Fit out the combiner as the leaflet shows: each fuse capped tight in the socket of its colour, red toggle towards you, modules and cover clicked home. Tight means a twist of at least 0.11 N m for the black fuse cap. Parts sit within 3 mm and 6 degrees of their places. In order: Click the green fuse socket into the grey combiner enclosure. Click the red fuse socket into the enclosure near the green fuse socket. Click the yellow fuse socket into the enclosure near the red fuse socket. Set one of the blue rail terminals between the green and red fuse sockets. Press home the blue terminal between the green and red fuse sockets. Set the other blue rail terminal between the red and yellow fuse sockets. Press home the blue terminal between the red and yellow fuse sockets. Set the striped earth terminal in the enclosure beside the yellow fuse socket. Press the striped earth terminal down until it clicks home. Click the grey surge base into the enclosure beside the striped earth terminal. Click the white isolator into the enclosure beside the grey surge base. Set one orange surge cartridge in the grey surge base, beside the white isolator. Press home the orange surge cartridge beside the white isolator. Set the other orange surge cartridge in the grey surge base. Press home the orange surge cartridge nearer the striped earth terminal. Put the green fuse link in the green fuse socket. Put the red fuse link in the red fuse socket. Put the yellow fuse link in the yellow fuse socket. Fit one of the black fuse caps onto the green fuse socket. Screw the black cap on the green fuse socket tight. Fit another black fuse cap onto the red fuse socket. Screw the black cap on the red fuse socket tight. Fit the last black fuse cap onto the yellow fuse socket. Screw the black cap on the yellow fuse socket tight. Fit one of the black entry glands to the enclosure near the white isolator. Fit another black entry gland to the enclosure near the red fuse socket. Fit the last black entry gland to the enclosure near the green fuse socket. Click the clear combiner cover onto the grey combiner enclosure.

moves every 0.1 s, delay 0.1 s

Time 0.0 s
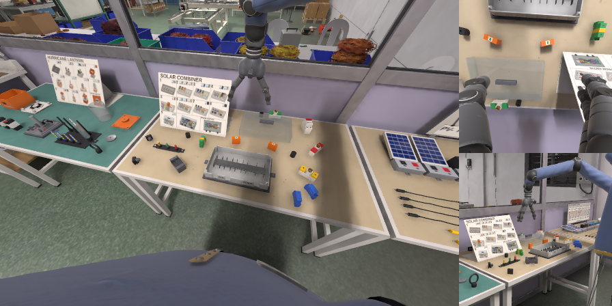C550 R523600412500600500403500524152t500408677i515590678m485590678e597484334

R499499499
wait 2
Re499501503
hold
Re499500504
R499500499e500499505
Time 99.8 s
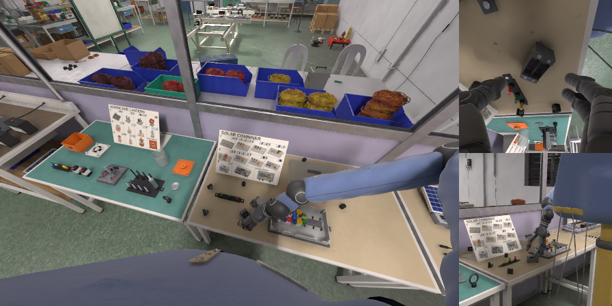C550 R524708316464592516462501407100t500438676i515560678m485560678e654580317

R498495502496468486500e452463549
R498496501498467486500e448467546
R497496501500467486500e454486535
R497496501502468486500e455496529
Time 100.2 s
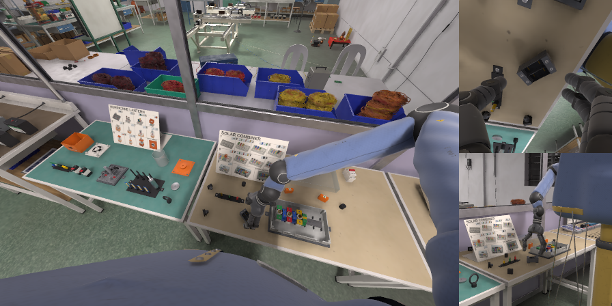C550 R524706316479598498511501401100t500438676i515560678m485560678e634569335

R498496501503470487500e451488530
R498496501504473489500
R497497500503480492500
R498497500502488494500
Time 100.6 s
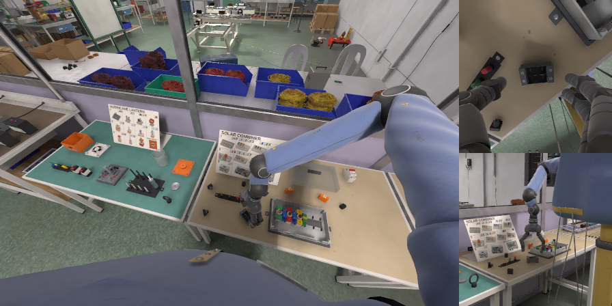C550 R524705316496600498551500414100t500438676i515560678m485560678e616564345

R499498500502494497500
hold
hold
R499505499
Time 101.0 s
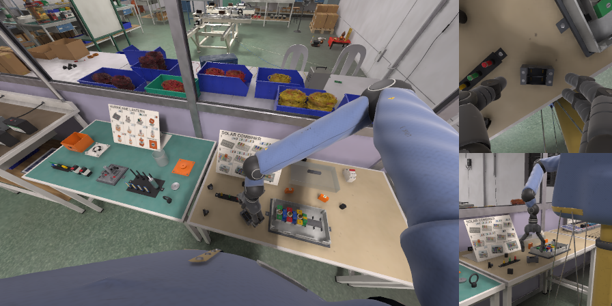C550 R525705317500600500558500418100t500438676i515560678m485560678e613563347

R499513498t500506500i500496500m500496500
R499521497i500495500m500495500
R499525497499499500500i500495500m500495500e507531492
R499523497t500503500i500498500m500498500e513537488
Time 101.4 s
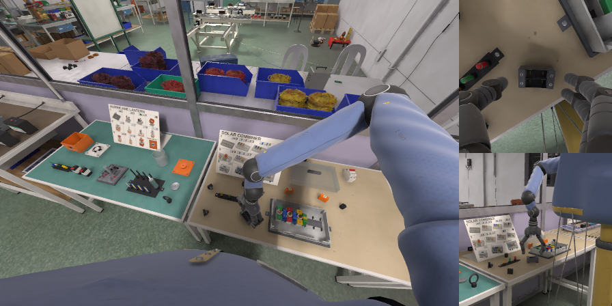C550 R524712316500600500558500419092t500443676i515557678m485557678e613572345

R500516498t500511500i500492500m500492500e512526490
R499507499501500500500t500498500i500498500m500498500e506512495
Rt500498500i500499500m500501500
Ri500503500m500503500
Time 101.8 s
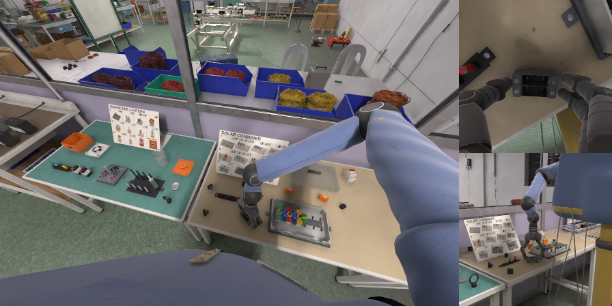C550 R524718316500600499559499419083t500447677i515552678m485552678e615579343

Rt500505500i500495500m500495500
Rt500512500i500488500m500488500
Rt500512500m500488500
Rt500503500i500498500m500498500
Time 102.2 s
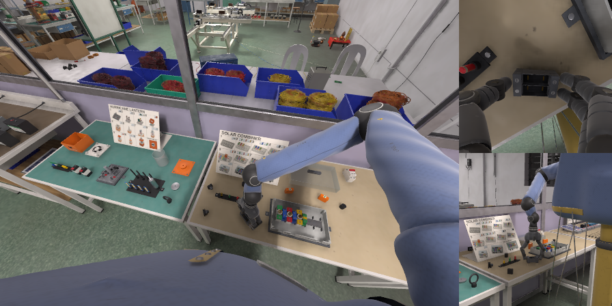C550 R524718316500600500558500419074t500451677i515547678m485547678e615579343

Rt500515498i500490499m500490499
Rt500528493i500480496m500480496
Rt500535490i500473494m500473494
Rt500533491
Rt500535491i500470494m500470494
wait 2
R499492500
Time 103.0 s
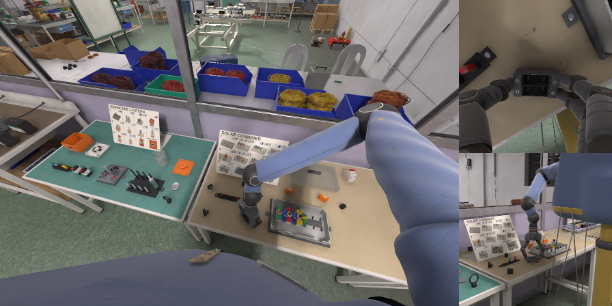C550 R524718316500600500558500419069t500454676i515546678m485546678e615579343

R500484500
R502472499
R507461499
R521458498500503500500e527462491
